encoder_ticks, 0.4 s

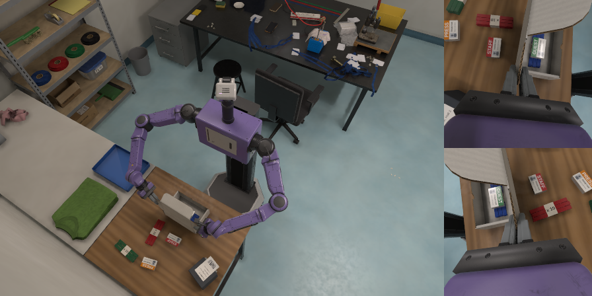R joints 66 60 101 90 97 68 -88, 544 -204 164, 9 65 -76, 100 -8 4, 7. L joints 67 44 100 88 89 66 -78, 551 86 164, 3 -66 -75, -100 0 -4, 12. Torso joints 814. Base. Camera 901 524 1800, -45 -30 -84, -51 86 -4
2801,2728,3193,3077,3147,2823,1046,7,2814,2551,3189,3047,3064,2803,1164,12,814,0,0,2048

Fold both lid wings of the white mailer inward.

2801,2727,3193,3076,3147,2823,1046,5,2814,2551,3189,3046,3064,2803,1164,5,814,0,0,2048
